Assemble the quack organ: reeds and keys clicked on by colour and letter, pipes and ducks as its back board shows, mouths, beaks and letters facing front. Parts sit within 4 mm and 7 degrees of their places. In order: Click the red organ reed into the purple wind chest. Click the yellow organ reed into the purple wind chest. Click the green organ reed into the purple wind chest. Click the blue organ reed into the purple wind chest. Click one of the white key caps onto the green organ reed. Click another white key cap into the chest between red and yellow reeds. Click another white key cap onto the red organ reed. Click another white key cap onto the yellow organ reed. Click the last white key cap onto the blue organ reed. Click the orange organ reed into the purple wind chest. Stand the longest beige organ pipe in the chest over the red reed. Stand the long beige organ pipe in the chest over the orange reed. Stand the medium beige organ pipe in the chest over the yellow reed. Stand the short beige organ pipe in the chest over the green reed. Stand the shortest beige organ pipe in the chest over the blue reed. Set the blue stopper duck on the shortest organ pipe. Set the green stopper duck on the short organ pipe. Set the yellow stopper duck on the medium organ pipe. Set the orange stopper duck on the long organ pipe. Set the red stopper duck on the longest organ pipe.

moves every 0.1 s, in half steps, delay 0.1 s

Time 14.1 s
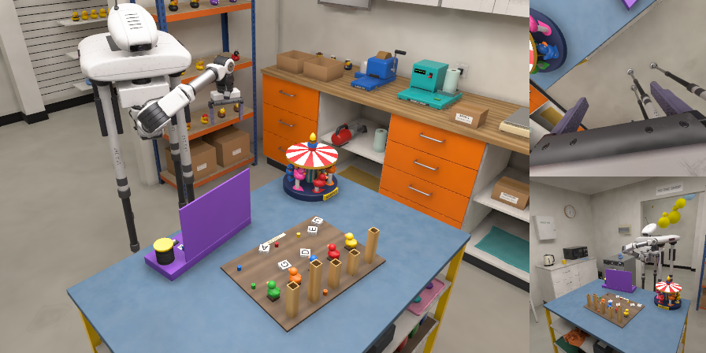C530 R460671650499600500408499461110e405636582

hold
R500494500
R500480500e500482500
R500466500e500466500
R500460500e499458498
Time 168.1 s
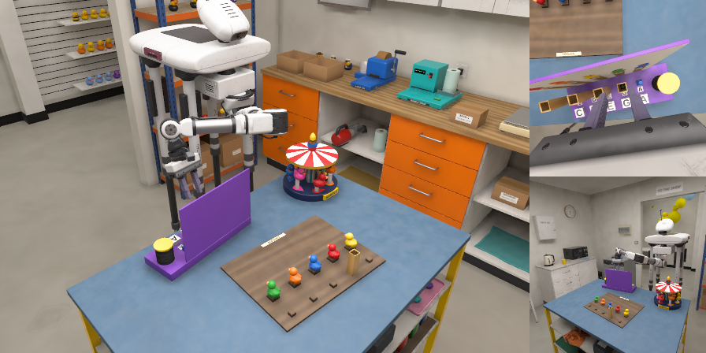C530 R442687543527593477436499423037e510642589

R619452471502506501500e573494549
R624470470502506501500e573506549
R628488466502506501500e569512550
R630498466500506500500e565516550
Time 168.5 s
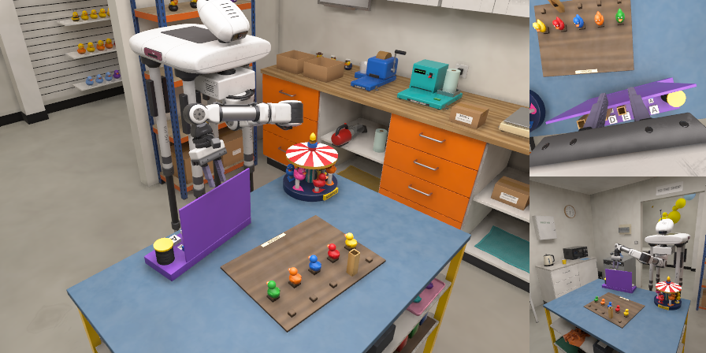C530 R465675537525594477432500426037e524640599

R630508468500506500500e560524547
R629516470502506501500e553524545
R626524469502506501500e546526543
R626526469501506502500e540528538
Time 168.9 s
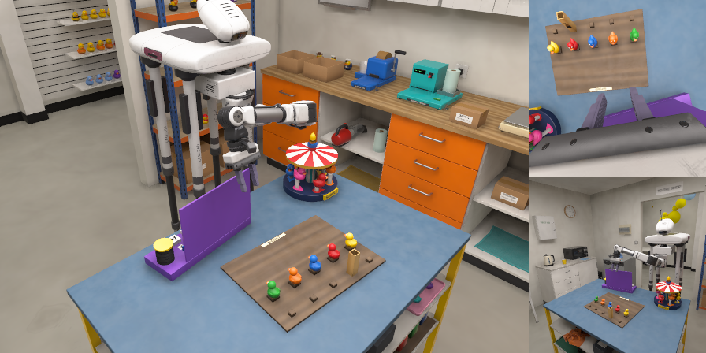C530 R492676530522595477429500430042e536644608

R627532471501506502500e534528532
R625538471
R623544472502506499500
R621550471502506499500
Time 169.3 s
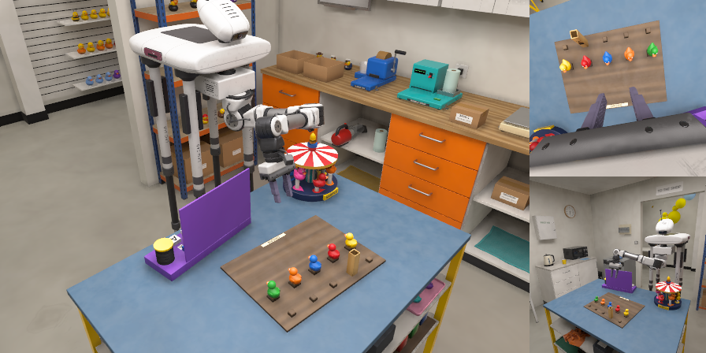C530 R518683524520595477426499432042e544650615

R617554472501506502500e514530511
R615558472501504502500e509532503
R611566473500504500500e505534496
R606572471500504500500e499536490
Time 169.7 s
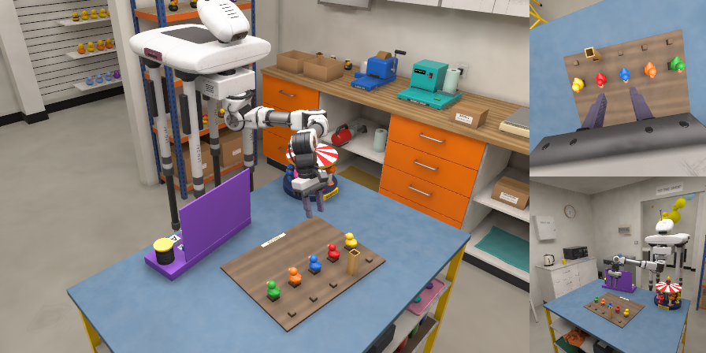C530 R543694518518596478424499435042e547657617

R600582471
R588586472
R566578476
R542560479
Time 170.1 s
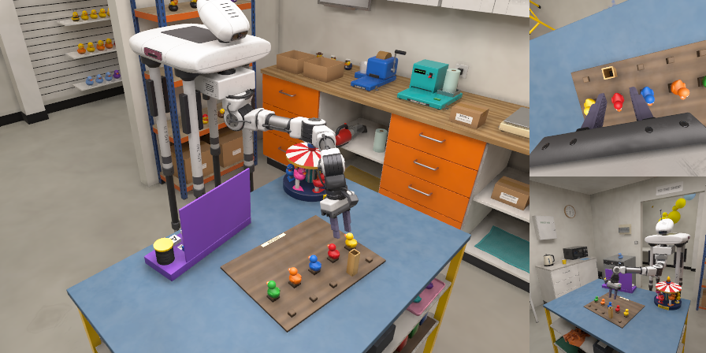C530 R563710512517596478423499437042e546666614

R521536486
R506518492
R501506498
hold
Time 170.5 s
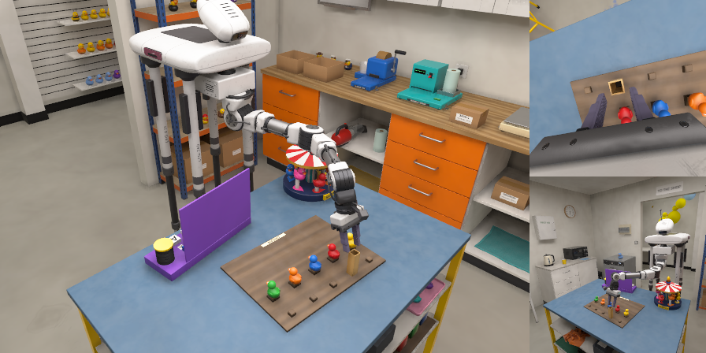C530 R569720509517596477423499437042e544670611

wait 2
R500500500
R503512497
R506534492500502500500
R507546489
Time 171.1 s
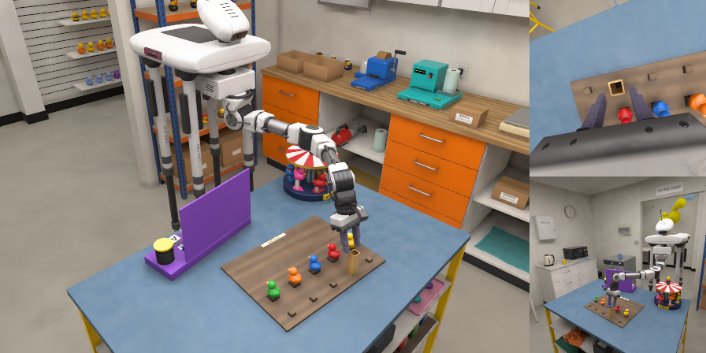C530 R570720509517596477423499437042e544671611

R508542491e492512486
R507526494500500500477
R503512497
hold
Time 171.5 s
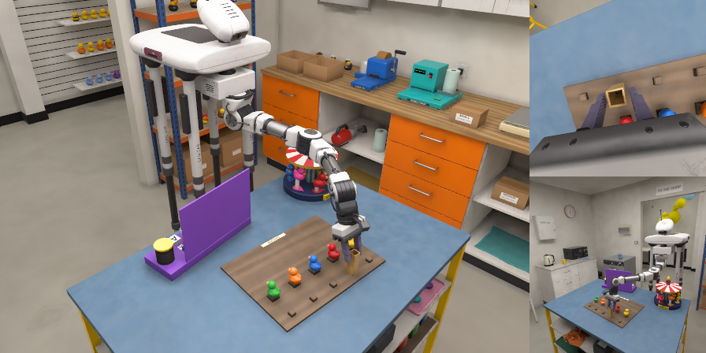C530 R571729507517596477422499437042e542674608

hold
hold
hold
hold
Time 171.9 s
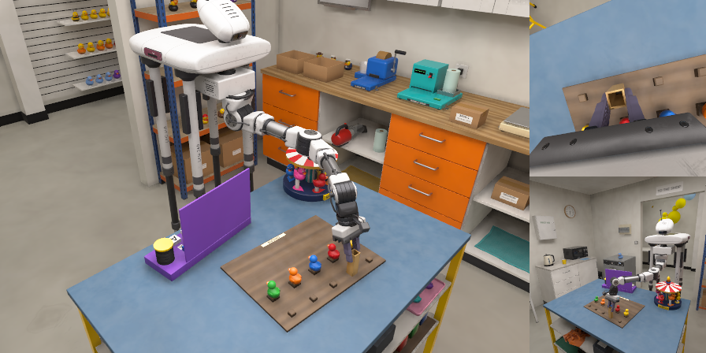C530 R571729507517596477422499437026e542674608

hold
R500490500
R500476500
R496442499
R489412497
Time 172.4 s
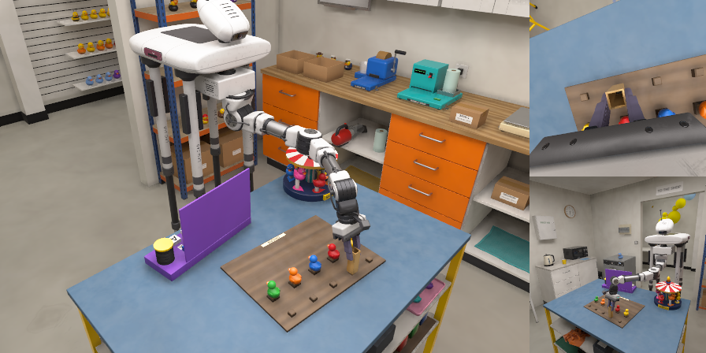C530 R571726507517596477422499437026e542673608

R475388493500498500500
R459380489e483436484
R442382488500498500500e480432481
R431388487500498500500e474438483
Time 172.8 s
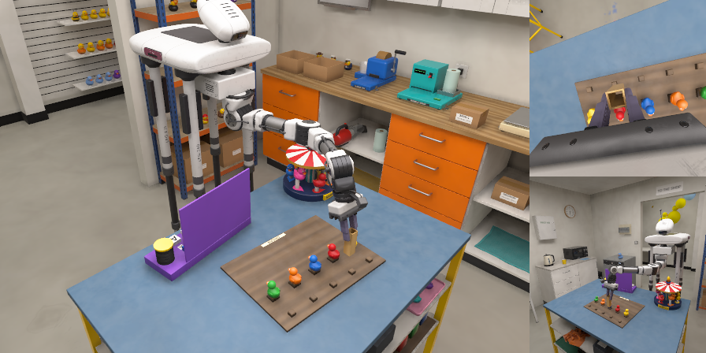C530 R565703505517596477423499437026e540663607

R419398486500496500500e470444482
R409404487500496500500
R400412488500496500500
R395420491500496500500
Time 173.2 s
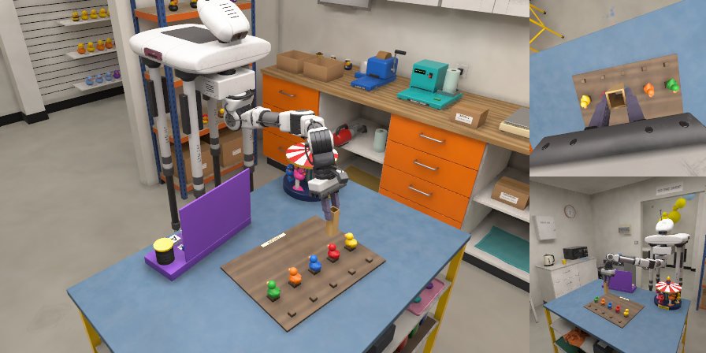C530 R548682503518596478424499435026e534651603

R388428495501496502500
R384434497501494502500
R382442502500494500500e459462481
R376450505500496500500e459464483
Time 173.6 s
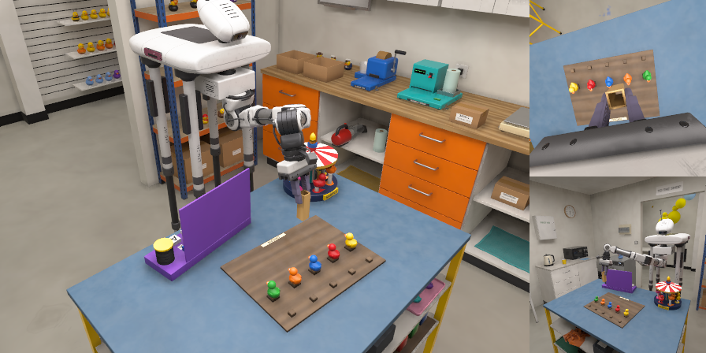C530 R525667502519596479427499432026e526643599

R376456512500496500500e459470483
R375462514500496500500e457476481
R372470519500494500500e457480481
R371476523e457484481
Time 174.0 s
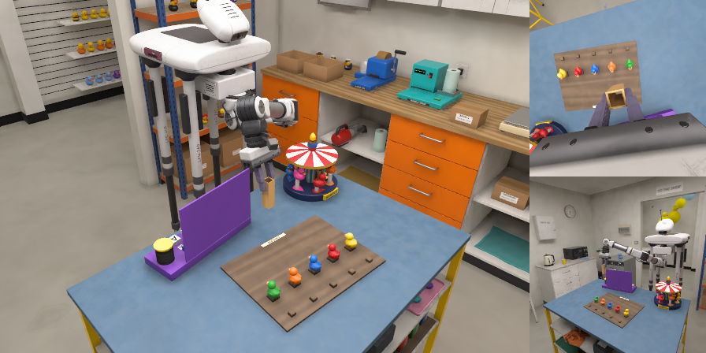C530 R499658505520596479429500430026e518637595

R371484528501496502500e455486482
R372490532501494502500e455490482
R373498535e455492482
R375508541500496500500e457496481
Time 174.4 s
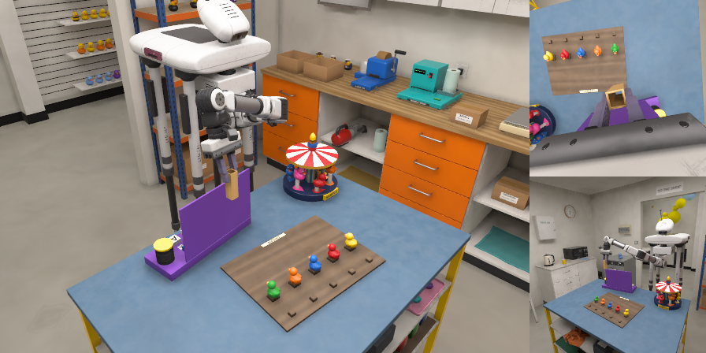C530 R472655511520596480432499427026e508634592

R378520544500496500500e459502481
R381530548501494502500e458508479
R388544550502494501500e460514478
R396560550e465522479
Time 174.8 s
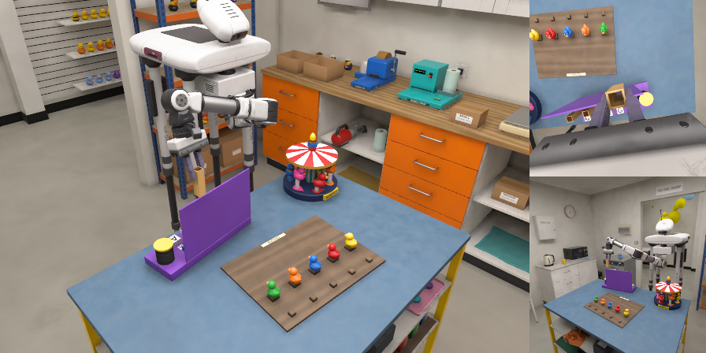C530 R447660521521596481434499424026e500634588

R410578547500498500500e475532478
R425596543500496500500e484542480
R450612529e497528488
R475626514e508530491
